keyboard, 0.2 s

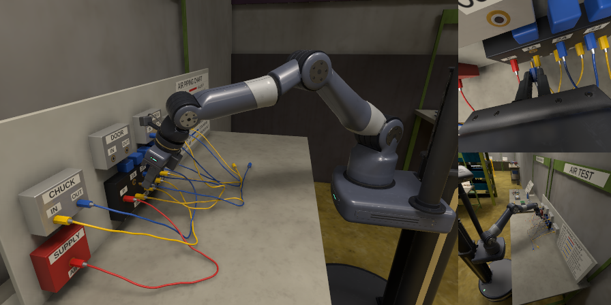R -210 330 633, -48 87 11, 21 -1 98, 13. Base. Camera 458, 0 37 93, 100 0 0

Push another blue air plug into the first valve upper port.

> a6 w7 x13
